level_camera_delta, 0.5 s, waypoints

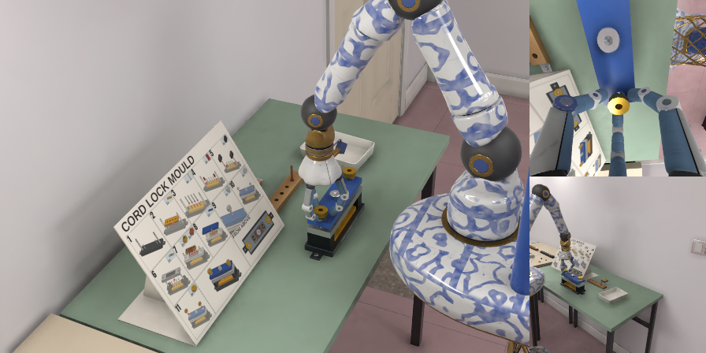R 68 1095 1424, 0 100 0, 42 0 -91, 34, tips 0 -24 146, 22 13 147, -22 13 146. Base. Camera 1209, -3 57 82, 100 5 0

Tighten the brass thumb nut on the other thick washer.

R500500500500538500478t500508500i494496500m502499499 B500500500
